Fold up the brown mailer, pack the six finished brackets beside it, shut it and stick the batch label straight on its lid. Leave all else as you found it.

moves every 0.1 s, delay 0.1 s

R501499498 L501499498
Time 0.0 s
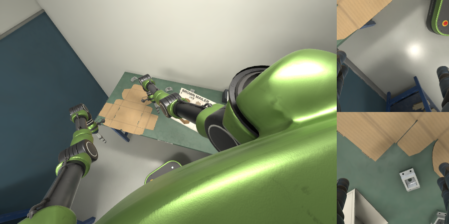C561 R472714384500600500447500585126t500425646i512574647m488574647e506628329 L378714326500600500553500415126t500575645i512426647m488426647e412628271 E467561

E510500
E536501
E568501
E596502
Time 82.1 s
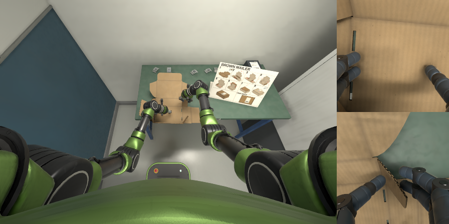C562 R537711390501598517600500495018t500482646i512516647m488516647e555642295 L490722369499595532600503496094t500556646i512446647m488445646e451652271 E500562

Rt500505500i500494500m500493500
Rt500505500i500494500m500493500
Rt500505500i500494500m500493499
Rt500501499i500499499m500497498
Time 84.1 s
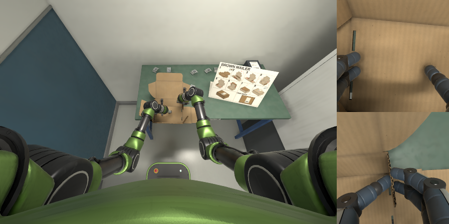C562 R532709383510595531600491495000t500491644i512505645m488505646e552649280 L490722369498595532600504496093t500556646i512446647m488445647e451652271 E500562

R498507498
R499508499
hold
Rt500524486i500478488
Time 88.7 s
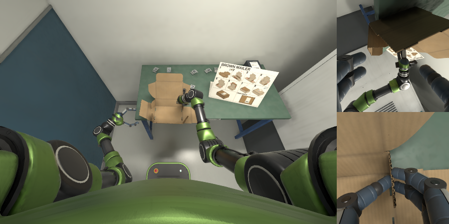C562 R532710383510594534599491495000t500492643i512506645m488505645e552649278 L443697348589530533486449585078t500548645i512453647m488453647e443655251 E500562

L511536499505493479500
L511535499505493480500t500502500m500498500
L516528500504493486500t500502500i500498500
L523520500502493493500
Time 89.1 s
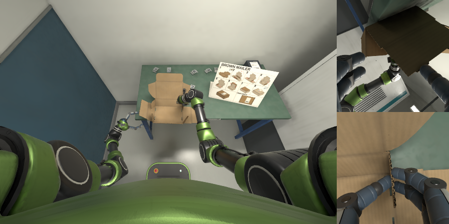C562 R532710383510594534599491495000t500492643i512506645m488505645e552649278 L446709348591505542466450580081t500549645i512452647m488452647e438654259 E500562

L526511499500493502500t500502500i500498500m500498500
L524504498498493510500
L519498497497493516500t500502500i500498500m500498500
L514494497496493520500
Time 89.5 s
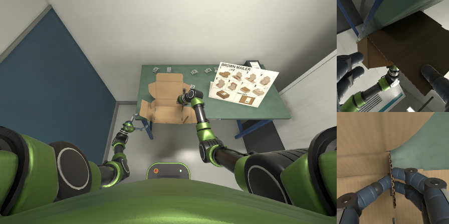C562 R532710383510594534599491495000t500492643i512506645m488505645e552649278 L454713348587508549461449576084t500551645i512450647m488450647e440654257 E500562

L512492497495493521500
L511492498495493522500t500501500m500499500
L511492497495493522500
L511492497496493523500
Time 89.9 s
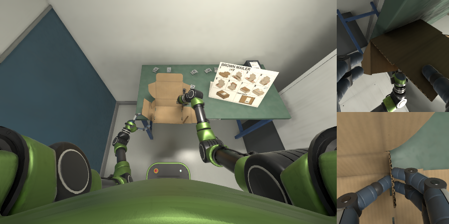C562 R532710383510594534599491495000t500492643i512506645m488505645e552649278 L458711347578531555469444577087t500553645i512449647m488449647e449654240 E500562

L511492497496493523500
L512492498496494523500
L513493498497495522500
L515493499498497523500t500499500m500501500
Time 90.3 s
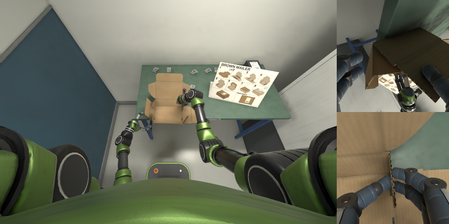C562 R532710383510594534600491495000t500492643i512506645m488505645e552649278 L462709346559556558480440578087t500553645i512449647m488449647e450652224 E500562

L516494500499499523500
L518495500499500524500t500498500i500500499
L517496500499500523500t500497500i500501500m500502500
L517496500499500521500t500499500m500501500
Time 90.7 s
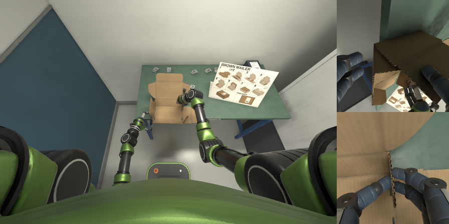C562 R532710383510594534600491495000t500492643i512506645m488505645e552649278 L467707346543569558495438578086t500552645i512449647m488449647e446650220 E500562

L514496500499500518500
L509497501500500511500
hold
L501499501
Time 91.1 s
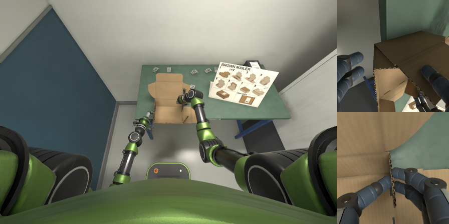C562 R532710383510594534599491495000t500492643i512506645m488505645e552649278 L471707346529576558506438578084t500551645i512450647m488450647e440650219 E500562

hold
hold
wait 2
R500510493500499500500 L501500500501500500500t500499501i500499500
R500511490501499500500 Lt500493500i500504500m500504500
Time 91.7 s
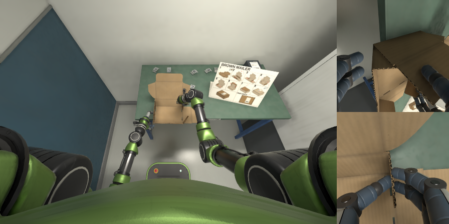C562 R532710383510594534600491495000t500492643i512506645m488505645e552650278 L471706346529576558506438578084t500551645i512450647m488450647e440650219 E500562

R500511490501499500500 L501500500501500500500t500485500i500511500m500511500
Lt500476497i500518499m500518499
Lt500504500i500499500m500499500
Lt500512500m500493500
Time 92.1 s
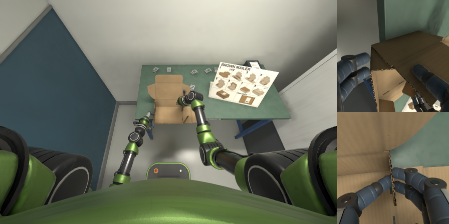C562 R532710381510593537600491496000t500492642i512506645m488506646e552651275 L471706346529576559506437578055t500534645i512462647m488461647e440650219 E500562

Lt500519501m500489500
Lt500512500m500495500
Lt500508500m500499500
Lt500504499
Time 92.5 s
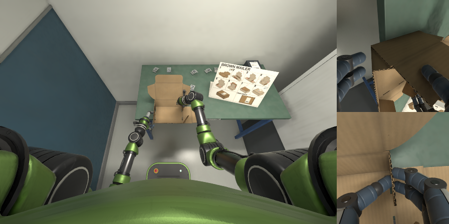C562 R532710381510593537600491496000t500492642i512506645m488506646e552651275 L471706346529576559506437578084t500553646i512453647m488452647e440650219 E500562

L500500501t500501499
hold
Lt500498500
Lt500497500
Lt500496501
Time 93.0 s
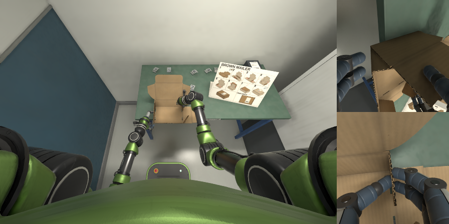C562 R532710381510593537600491496000t500492642i512506645m488506646e552651275 L471706347529576559506437578083t500552645i512453647m488452647e440650219 E500562

hold
Lt500496501
R501511497 L501502499500501499500t500496500i500502500m500502500
R501513497 L502504498500502497500t500493500i500504500m500505500
R501516497 L503505497500503495500t500499500i500499500m500499500
R501518496 L503504497501503494500t500501500m500498500
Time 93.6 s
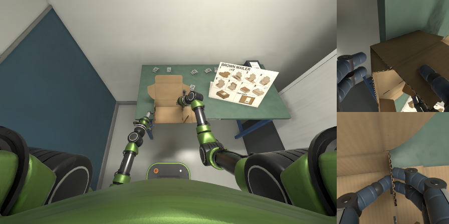C562 R532710381510592537600491496000t500493642i512506645m488506646e553651275 L471707346532575558506437578075t500547646i512455647m488455647e440650219 E500562

R501519494498500500500 L502503498501503494500
R501519491499499500500 L501501500502502494500t500502500
R501519488500498500500 L500499502503501494500
R502519487501497500500 L500497503504501493500
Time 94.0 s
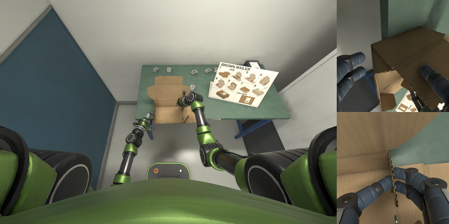C562 R532712380510592538600491496000t500494641i512507645m488507646e553651274 L472707346539571559503435576080t500549646i512452647m488452647e442650219 E500562

R501518487502498500500 L499497502504501494500
R501517489503498500500
R501517489503499500500
R501516490504499500500
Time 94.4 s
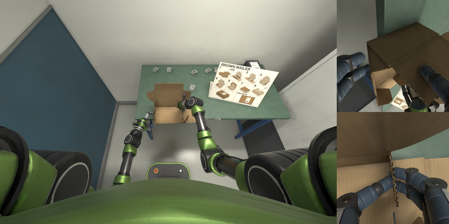C562 R532714376509590542600491498000t500494641i512507645m488508646e553652268 L471706346543566561500432574080t500550646i512452647m488452647e443650219 E500562

R501514492
R500513493
hold
hold
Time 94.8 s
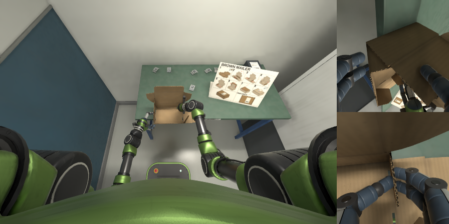C562 R532715375509588547600491498000t500495641i512507646m488508646e554653263 L471706346544566561500432574080t500550646i512452647m488452647e444650218 E500562

R501514494
R500516494 Lt500497500i500502500m500502500
R500518494 L503500500503499500500t500493500i500504500m500505500
R500519494 L504500500507498500500t500485499i500511499m500511499
R501519494t500521488 L503501501509498500500t500475496i500519498m500520498
L501501502509498500500t500467491i500526495m500527495
